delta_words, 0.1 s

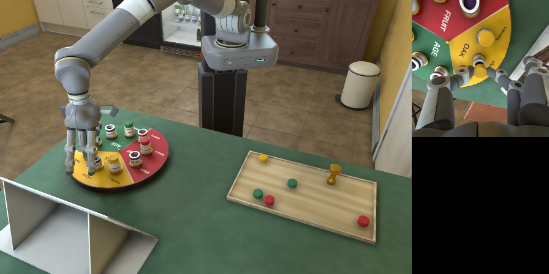R -361 663 812, -1 100 -5, -6 -5 -100, 21, tips 0 -24 174, 30 99 175, 0 21 176, -30 108 171. Base. Camera 769, 0 60 80, 100 1 0

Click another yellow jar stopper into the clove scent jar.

R down 7 close 15t500536482i500500500m500444460r500500500 B500500500
